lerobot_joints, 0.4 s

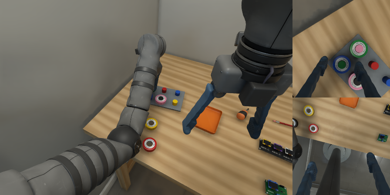R joints 108 34 -75 127 -106 124 -133, 327 -94 293, 0 0 -100, 13 -99 0, 124. L joints 48 -18 2 75 97 146 153, 666 141 70, 20 13 -97, 53 -85 0, 68. Camera 100 17 580, 70 15 -70, 21 -98 0
{"right_j1.pos": 107.6, "right_j2.pos": 33.9, "right_j3.pos": -75.1, "right_j4.pos": 127.3, "right_j5.pos": -106.3, "right_j6.pos": 124.2, "right_j7.pos": -133.4, "right_grip.pos": 100, "left_j1.pos": 48.3, "left_j2.pos": -17.5, "left_j3.pos": 2.4, "left_j4.pos": 74.6, "left_j5.pos": 97.3, "left_j6.pos": 145.6, "left_j7.pos": 152.7, "left_grip.pos": 55}

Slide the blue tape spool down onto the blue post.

{"right_j1.pos": 107.6, "right_j2.pos": 33.9, "right_j3.pos": -75.0, "right_j4.pos": 127.3, "right_j5.pos": -106.3, "right_j6.pos": 124.2, "right_j7.pos": -133.3, "right_grip.pos": 100, "left_j1.pos": 47.2, "left_j2.pos": -17.4, "left_j3.pos": 0.2, "left_j4.pos": 74.6, "left_j5.pos": 98.7, "left_j6.pos": 143.7, "left_j7.pos": 159.8, "left_grip.pos": 55}
